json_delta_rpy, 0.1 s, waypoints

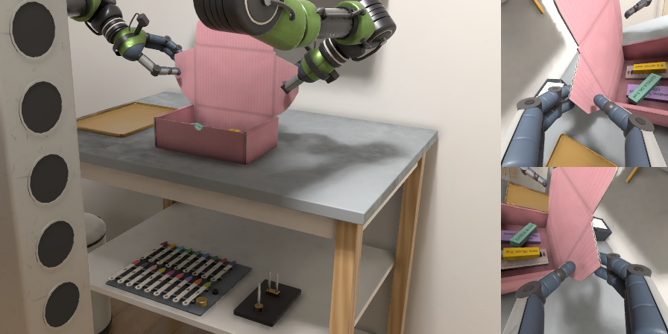R 545 -157 925, 55 72 -43, 80 -30 52, 26, tips 0 -22 145, 12 21 147, -12 21 147. L 545 152 925, 56 -70 -44, -79 -32 -52, 27, tips 0 22 145, 12 -22 147, -12 -21 147. Base. Camera -609 -677 1170, 83 45 -34, 48 -88 2

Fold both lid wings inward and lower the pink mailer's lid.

{"right": {"position": {"x": 0.1, "y": 0.0, "z": 0.0}, "grip": 0.11, "thumb": {"thumb_x": 0.0, "thumb_y": 6.4, "thumb_z": 0.0}, "index": {"index_x": 0.0, "index_y": -7.1, "index_z": 0.1}, "middle": {"middle_x": 0.0, "middle_y": -6.4, "middle_z": 0.0}}, "left": {"position": {"x": 0.0, "y": 0.4, "z": 0.5}, "rotation": {"roll": 0.1, "pitch": -0.4, "yaw": 0.0}, "grip": 0.12, "thumb": {"thumb_x": 0.0, "thumb_y": -6.4, "thumb_z": 0.0}, "index": {"index_x": 0.0, "index_y": 6.4, "index_z": 0.0}, "middle": {"middle_x": 0.0, "middle_y": 6.4, "middle_z": 0.0}}, "base": {"forward": -0.3, "left": -0.4, "turn_left": 0.0}}
